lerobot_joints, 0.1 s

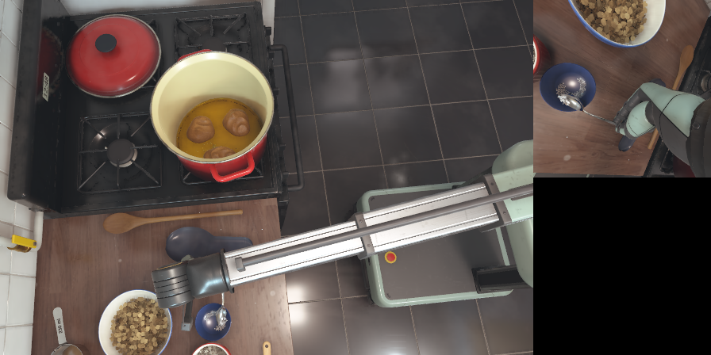R joints -9 88 230 230 -11 -99 19, 836 100 50, -70 -5 -71, 69 -29 -66, 0, tips 14 40 124, 24 50 126, 5 53 125, -11 43 56. Torso joints 700. Camera 739 177 1059, -4 -29 -96, -100 10 1
{"j1.pos": -8.5, "j2.pos": 88.4, "j3.pos": 229.7, "j4.pos": 229.7, "j5.pos": -11.2, "j6.pos": -98.6, "j7.pos": 18.8, "grip.pos": 0, "thumb_x.pos": 14.0, "thumb_y.pos": 39.9, "thumb_z.pos": 124.0, "index_x.pos": 23.7, "index_y.pos": 50.1, "index_z.pos": 125.6, "middle_x.pos": 5.5, "middle_y.pos": 52.5, "middle_z.pos": 125.3, "ring_x.pos": -10.7, "ring_y.pos": 42.8, "ring_z.pos": 55.5, "t1.pos": 700.3}

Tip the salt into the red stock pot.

{"j1.pos": -6.7, "j2.pos": 88.0, "j3.pos": 226.8, "j4.pos": 226.8, "j5.pos": -4.7, "j6.pos": -103.6, "j7.pos": 30.5, "grip.pos": 0, "thumb_x.pos": 16.6, "thumb_y.pos": 56.9, "thumb_z.pos": 117.2, "index_x.pos": 20.9, "index_y.pos": 40.2, "index_z.pos": 121.5, "middle_x.pos": 5.4, "middle_y.pos": 43.5, "middle_z.pos": 120.2, "ring_x.pos": -10.2, "ring_y.pos": 42.4, "ring_z.pos": 55.7, "t1.pos": 700.3}
